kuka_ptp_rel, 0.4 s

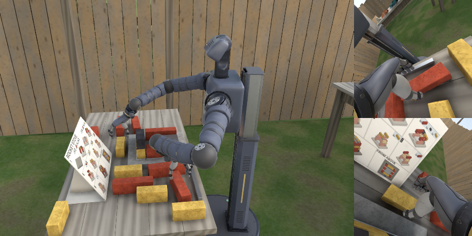R joints 71 29 -84 89 43 -64 57, 626 -76 110, -1 0 -100, 98 18 -1, 72, tips 15 3 124, 21 90 126, 4 91 125, -13 91 121, -28 92 108. L joints 58 78 -81 128 105 -89 -112, 245 296 108, 1 0 -100, 94 35 1, 72, tips 15 -3 125, 21 -90 125, 4 -90 125, -13 -90 121, -28 -93 108. Torso joints 646. Base. Camera 199 1432 951, 5 -90 -43, -100 -5 0

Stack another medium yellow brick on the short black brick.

R: PTP_REL {A1 -0.54, A2 -0.21, A3 -0.23, A4 -0.42, A5 -0.84, A6 0.51, A7 0.24}
R: GRIP(70.6)
R: SET_thumb({thumb_x 0.0, thumb_y 2.4, thumb_z 0.0})
R: SET_index({index_x 0.0, index_y -1.5, index_z 0.1})
R: SET_middle({middle_x 0.0, middle_y -2.0, middle_z 0.0})
R: SET_ring({ring_x 0.0, ring_y -3.0, ring_z 0.0})
R: SET_little({little_x 0.0, little_y -2.5, little_z 0.5})
L: GRIP(72.1)
